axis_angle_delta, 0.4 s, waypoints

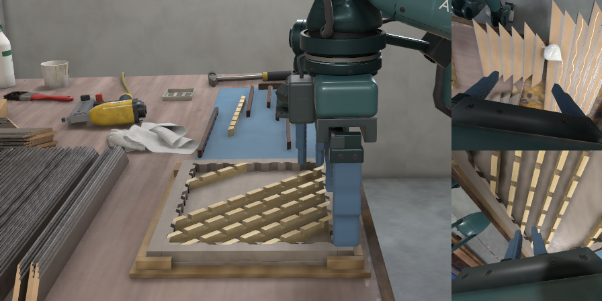R 331 -205 101, 1 -1 -100, 95 -31 1, 20. L 328 420 266, 0 -1 -100, 1 100 -1, 110. Base. Camera 377 1043 516, 8 -95 -30, -100 -7 -4

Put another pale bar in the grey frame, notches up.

right position: -2.2 -13.9 0.0; rotation: -0.03 0.02 1.00 24.7
left position: 0.0 0.0 0.0; rotation: 1.00 -0.06 -0.06 0.1
